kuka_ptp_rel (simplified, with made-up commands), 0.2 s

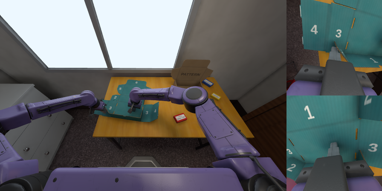R joints 86 -1 62 66 -62 -64 91, 511 75 775, 3 14 -99, -16 -98 -14, 0. L joints 99 65 53 106 -75 -59 46, 481 297 803, 12 -15 -98, -17 -98 13, 0. Torso joints 745. Base. Head 0 52. Camera 122 0 1455, 62 0 -79, 0 -100 0

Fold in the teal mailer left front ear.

R: PTP_REL {A1 -0.06, A2 0.00, A3 -0.04, A4 0.00, A5 -0.08, A6 0.08, A7 0.00}
L: PTP_REL {A1 -1.18, A2 -7.49, A3 1.35, A4 -6.51, A5 9.51, A6 -3.93, A7 -0.65}
L: GRIP(0.4)
